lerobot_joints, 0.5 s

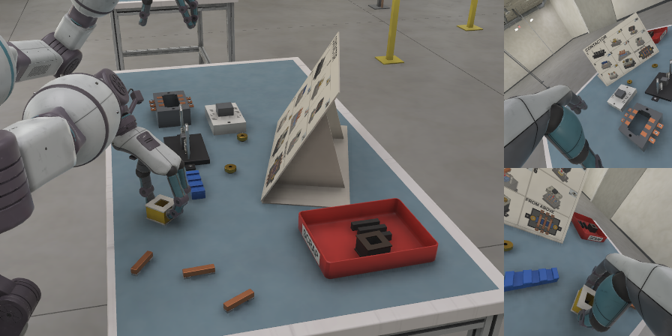R joints 137 30 -99 128 64 -100 120, 620 -3 34, 0 0 -100, 92 -39 0, 42, tips 21 25 153, 30 87 155, 6 88 154. L joints 24 70 63 115 84 -107 8, 465 627 240, 0 0 -100, -100 0 0, 119, tips 21 14 152, 30 -130 154, 6 -130 154. Torso joints 289. Base. Camera 949 -972 676, -13 86 -49, 99 15 0
{"right_j1.pos": 137.2, "right_j2.pos": 29.6, "right_j3.pos": -98.6, "right_j4.pos": 127.9, "right_j5.pos": 64.1, "right_j6.pos": -100.4, "right_j7.pos": 119.6, "right_grip.pos": 35, "right_thumb_x.pos": 21.2, "right_thumb_y.pos": 25.1, "right_thumb_z.pos": 153.1, "right_index_x.pos": 30.1, "right_index_y.pos": 87.0, "right_index_z.pos": 154.8, "right_middle_x.pos": 5.8, "right_middle_y.pos": 88.2, "right_middle_z.pos": 154.3, "left_j1.pos": 24.4, "left_j2.pos": 70.5, "left_j3.pos": 63.3, "left_j4.pos": 115.5, "left_j5.pos": 83.7, "left_j6.pos": -107.3, "left_j7.pos": 8.2, "left_grip.pos": 100, "left_thumb_x.pos": 21.4, "left_thumb_y.pos": 13.5, "left_thumb_z.pos": 151.9, "left_index_x.pos": 29.9, "left_index_y.pos": -129.6, "left_index_z.pos": 153.6, "left_middle_x.pos": 5.8, "left_middle_y.pos": -130.1, "left_middle_z.pos": 154.5, "t1.pos": 289.0, "forward.pos": 0.0, "left.pos": 0.0, "turn_left.pos": 0.0}

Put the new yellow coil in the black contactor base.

{"right_j1.pos": 140.5, "right_j2.pos": 28.0, "right_j3.pos": -94.9, "right_j4.pos": 126.5, "right_j5.pos": 68.6, "right_j6.pos": -100.7, "right_j7.pos": 115.7, "right_grip.pos": 22, "right_thumb_x.pos": 22.4, "right_thumb_y.pos": 43.9, "right_thumb_z.pos": 149.1, "right_index_x.pos": 30.0, "right_index_y.pos": 74.2, "right_index_z.pos": 151.9, "right_middle_x.pos": 5.8, "right_middle_y.pos": 82.3, "right_middle_z.pos": 152.3, "left_j1.pos": 24.5, "left_j2.pos": 70.6, "left_j3.pos": 63.3, "left_j4.pos": 115.3, "left_j5.pos": 83.8, "left_j6.pos": -107.3, "left_j7.pos": 8.2, "left_grip.pos": 100, "left_thumb_x.pos": 21.4, "left_thumb_y.pos": 13.5, "left_thumb_z.pos": 151.9, "left_index_x.pos": 29.9, "left_index_y.pos": -129.6, "left_index_z.pos": 153.6, "left_middle_x.pos": 5.8, "left_middle_y.pos": -130.1, "left_middle_z.pos": 154.5, "t1.pos": 288.0, "forward.pos": 0.1, "left.pos": -0.1, "turn_left.pos": 0.0}
